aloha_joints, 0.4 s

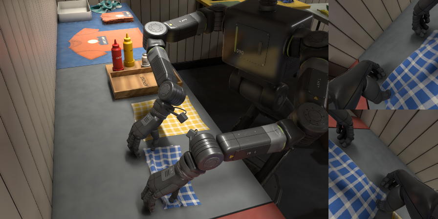R joints 92 9 -105 76 -130 70 -89, 602 4 16, 3 0 -100, 98 -18 3, 40, tips 14 20 125, 21 75 126, 4 74 126, -12 75 122, -28 77 109. L joints 74 29 -66 56 76 -53 -15, 682 197 16, 2 -1 -100, -82 57 -2, 40, tips 15 -20 124, 21 -74 125, 4 -74 125, -13 -74 122, -27 -76 110. Torso joints 239. Base. Camera 997 601 688, -51 -64 -57, -78 62 0
[1.287, 0.514, -1.145, 0.979, 1.330, -0.923, -0.263, 0.41, 0.015, -0.020, 0.124, 0.021, -0.074, 0.125, 0.004, -0.074, 0.125, -0.013, -0.074, 0.122, -0.027, -0.076, 0.110, 1.607, 0.151, -1.839, 1.328, -2.263, 1.225, -1.547, 0.42, 0.014, 0.020, 0.125, 0.021, 0.075, 0.126, 0.004, 0.074, 0.126, -0.012, 0.075, 0.122, -0.028, 0.077, 0.109, 0.239, 0.000, 0.000, 0.000]

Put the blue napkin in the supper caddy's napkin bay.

[1.284, 0.509, -1.144, 0.969, 1.332, -0.920, -0.270, 0.32, 0.015, -0.024, 0.124, 0.021, -0.070, 0.125, 0.004, -0.069, 0.125, -0.013, -0.068, 0.122, -0.027, -0.073, 0.110, 1.602, 0.148, -1.842, 1.322, -2.266, 1.222, -1.545, 0.29, 0.015, 0.025, 0.125, 0.021, 0.069, 0.126, 0.004, 0.068, 0.126, -0.012, 0.069, 0.122, -0.028, 0.072, 0.109, 0.238, 0.000, 0.000, 0.000]
